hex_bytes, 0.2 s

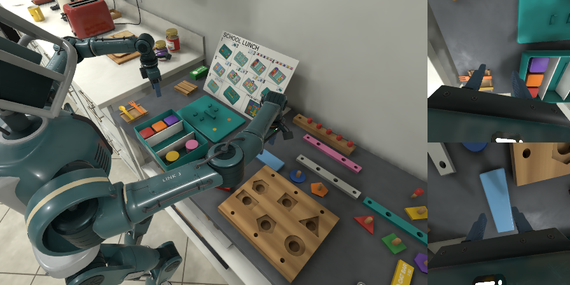R 174 668 580, 0 100 0, -74 0 -68, 56. L -275 604 868, -1 100 0, 43 0 -90, 56. Base. Camera 730, -3 74 67, 100 3 0

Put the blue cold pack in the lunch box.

7DD8199408017FF7F55FC8008008008008008007DE800800800
